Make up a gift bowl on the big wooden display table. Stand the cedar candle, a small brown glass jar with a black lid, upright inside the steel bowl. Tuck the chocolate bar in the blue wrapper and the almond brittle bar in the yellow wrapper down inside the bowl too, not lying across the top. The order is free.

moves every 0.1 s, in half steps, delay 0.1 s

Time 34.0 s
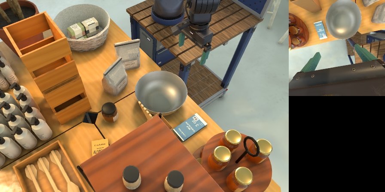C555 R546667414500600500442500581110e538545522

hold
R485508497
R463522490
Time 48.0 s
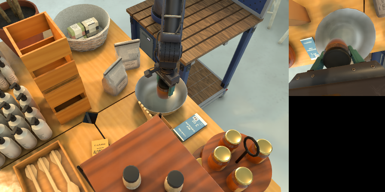C555 R524715408500600500442500581070e532559488

R500548500
R500574500
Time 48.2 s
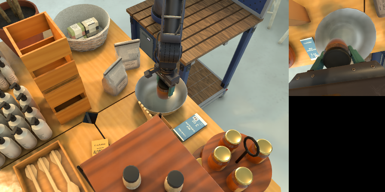C555 R524719408500600500442500581070e531561485

R500580500
R500580500
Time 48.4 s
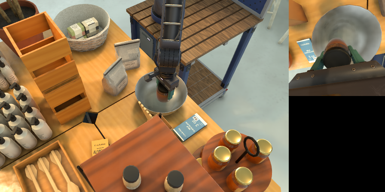C555 R524726408500600500442500581070e531564480

R500572500
R500562500
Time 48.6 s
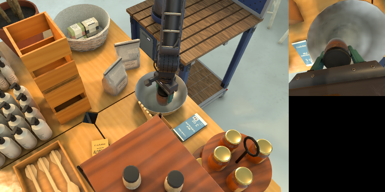C555 R524732408500600500442500581070e531568475

R500552500
R502540501
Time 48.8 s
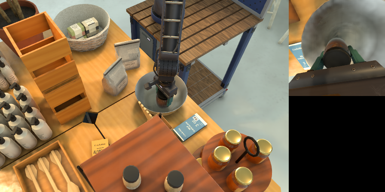C555 R524738408500600500442500581070e530571471

R500532500500500500529
hold
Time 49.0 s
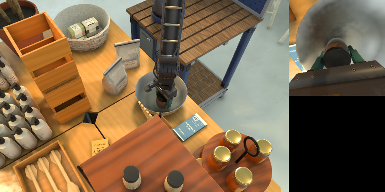C555 R524741408500600500442500581070e530573469

R500508500
hold
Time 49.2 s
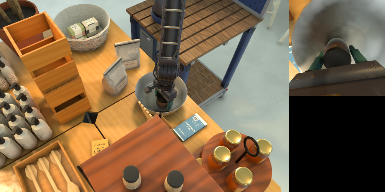C555 R524742408500600500442500581098e530573468

hold
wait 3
R500480500
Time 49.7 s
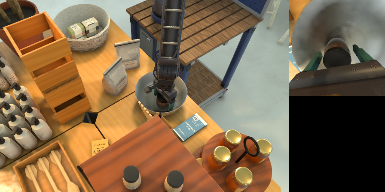C555 R524742408500600500442500581099e530573468

R500458500
R500428500
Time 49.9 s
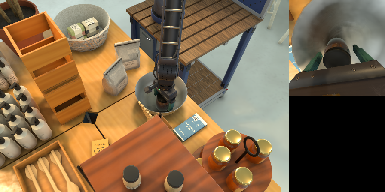C555 R524740408500600500442500581099e530572470

R504412498
R524406488
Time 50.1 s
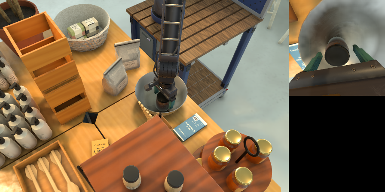C555 R524734408500600500442500581099e531568475

R549414474
R577438460
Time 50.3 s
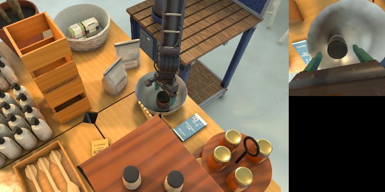C555 R526726407500600500442500581099e533564480

R597460449
R607484442
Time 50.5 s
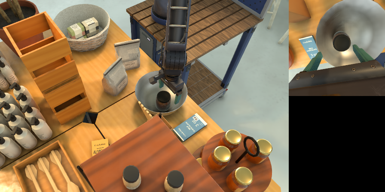C555 R532721404500600500442500581099e537564481

R611496440
R609512439
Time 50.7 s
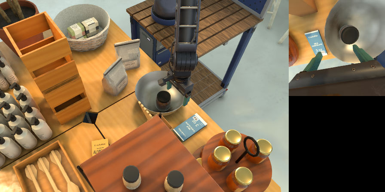C555 R542719399500600500442500581099e542565479

R608522440
R596538447
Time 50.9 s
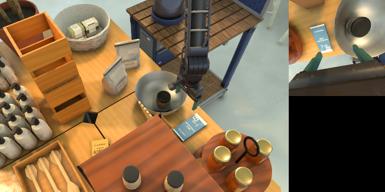C555 R551720393500600500442500581099e546568475

R579548456
R553552472
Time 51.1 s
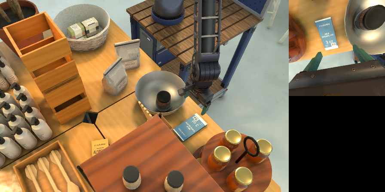C555 R558722390500600500442499581099e548570473

R531546485
R513530492
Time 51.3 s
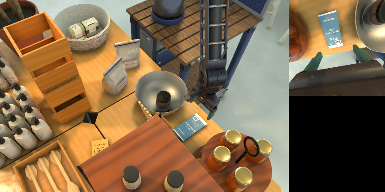C555 R564728387500600500442499581099e552575467

hold
hold
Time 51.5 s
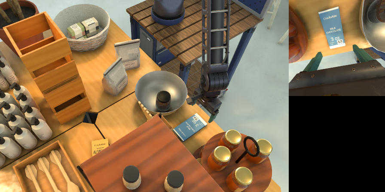C555 R565731386500600500442500581099e553576466

hold
R500532500
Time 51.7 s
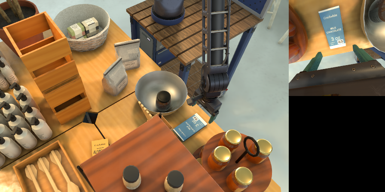C555 R565731386500600500442500581099e553576466

R503564500
R503588500
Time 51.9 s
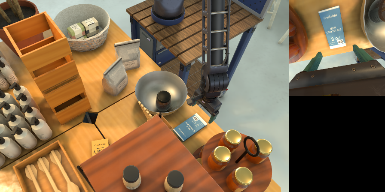C555 R565733386500600500442500581099e553579464

R503588500
R502576501
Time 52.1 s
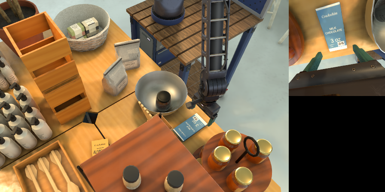C555 R565741386500600500442500581099e554583459

R502560501
R500536500
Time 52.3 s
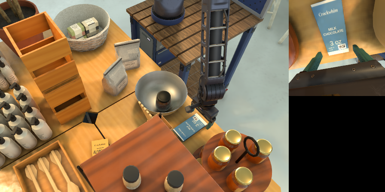C555 R565746386500600500442500581099e554585457

R500516500
hold
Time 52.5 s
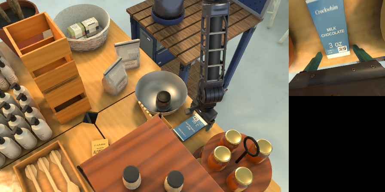C555 R565750386500600500442500581099e555588455

R500500500500500500460
R500500500500500500460
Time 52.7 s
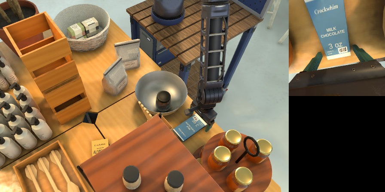C555 R565751386500600500442500581099e555588455

R500500500500500500460
hold
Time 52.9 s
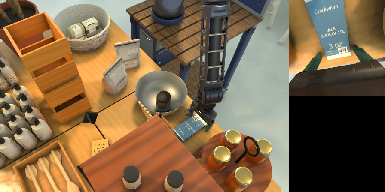C555 R565751386500600500442500581080e555588455

R500498500500500500460
R500498500500500500490
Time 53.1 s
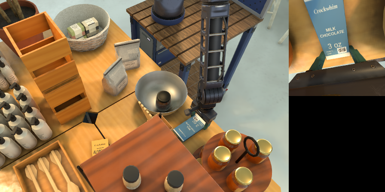C555 R565751386500600500442500581074e555588455

R500498500500500500490
R500500500500500500490
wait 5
R500478500
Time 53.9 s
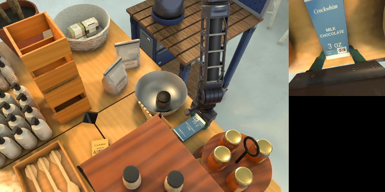C555 R565751386500600500442500581074e555588455

R500456500
R497426500502500501500
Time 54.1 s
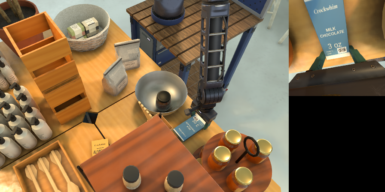C555 R565748386500600500442500581074e555586456

R495408504505500504500
R485392514511500508500
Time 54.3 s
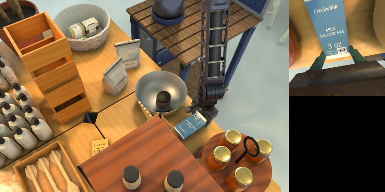C555 R565743386500600501442499581074e554585458

R475388527518500513500
R457396548523500517500
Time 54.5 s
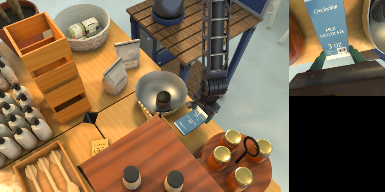C555 R563731388496600505442494581074e555577465

R440412568524500518500
R427434586526500519500
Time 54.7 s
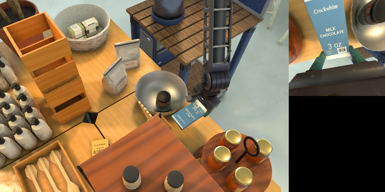C555 R560725391493599510442487581074e555575468

R419454597527500520500
R417470603529500521500
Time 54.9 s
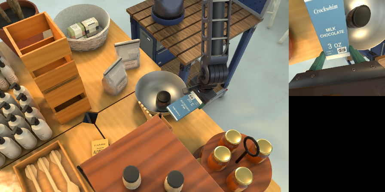C555 R552719401486597519443476579074e554570474

R415480606529500521500
R414488608532500521500
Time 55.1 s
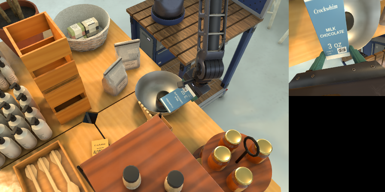C555 R547717407482595525445469577074e554569476

R410494605532500521500
R415500599531500522500
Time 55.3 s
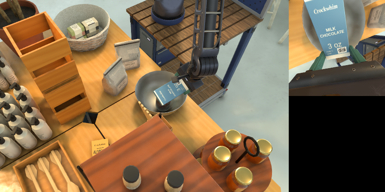C555 R538716419475590535447457573074e553567478

R423504588527500520500
R439510567519500514500
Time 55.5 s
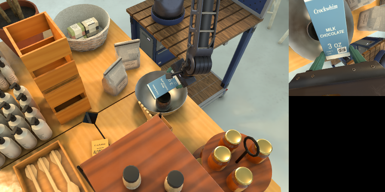C555 R531716426470585543450448569074e553567478

R456514547
R474512525
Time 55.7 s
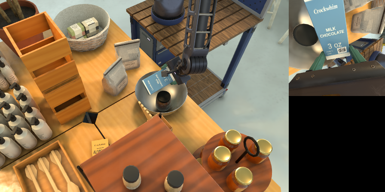C555 R526717431467582546452443567074e553567477

R489506512
hold
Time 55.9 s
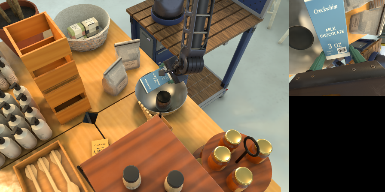C555 R525718432467582546452443567074e553567477

hold
hold
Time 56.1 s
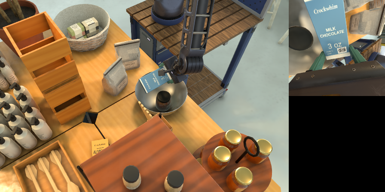C555 R525718433467582546452443567074e553567477

R500530500
R500560500
R500586500
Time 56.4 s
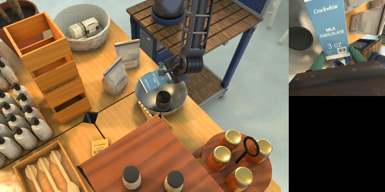C555 R525720432467582546452443567074e553570474

R500590500
R500582500
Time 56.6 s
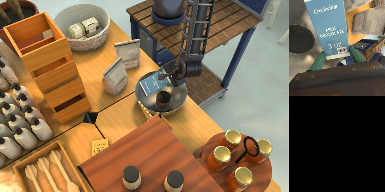C555 R525726433467582547452443566074e553572471

R500570500499500502500
R500554500
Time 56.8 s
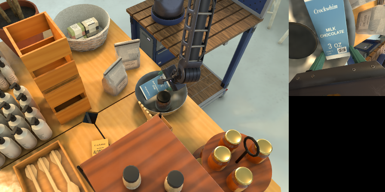C555 R525735433467582547452443566074e555578464

R500540500500500500514
R500522500500500500511
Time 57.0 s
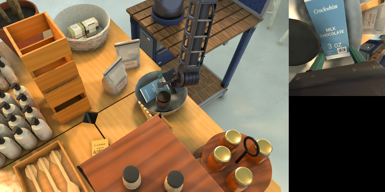C555 R525740433466582547452443567074e555581462

R500510500
hold
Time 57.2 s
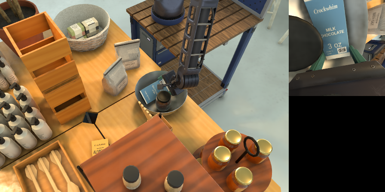C555 R525742433466582547452442566088e556582461

hold
hold
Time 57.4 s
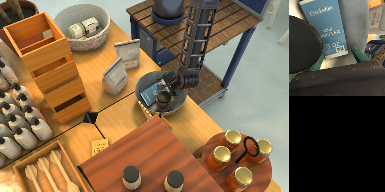C555 R525742433466582547452443566085e556582461

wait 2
R507480490
R513458482
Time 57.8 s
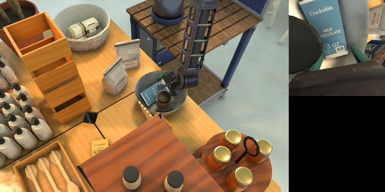C555 R525742432466582547452442566085e556582461

R513424482
R508400486
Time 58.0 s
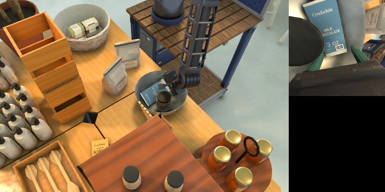C555 R527736430466582547452443566085e556579464

R493382485498496499500
R478380476495492496513
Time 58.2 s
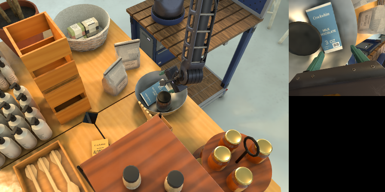C555 R527726429466582546452443567085e554573470

R449402455492482491500
R425432433487472488500
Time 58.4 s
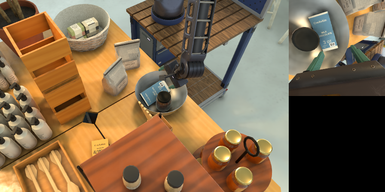C555 R524717426466584543448446566085e551568476

R405466416483464485500e452486515
R399486408483460485500
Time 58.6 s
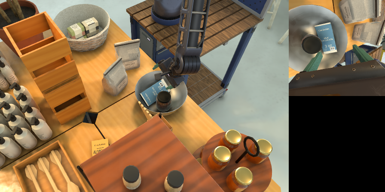C555 R516713419466587535439451562098e547566478

R395500406485458484500
R398508405484458481500
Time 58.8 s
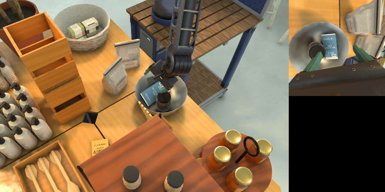C555 R507712411467590527430457557098e542566477

R400514407485458479500
R403518406487458481500
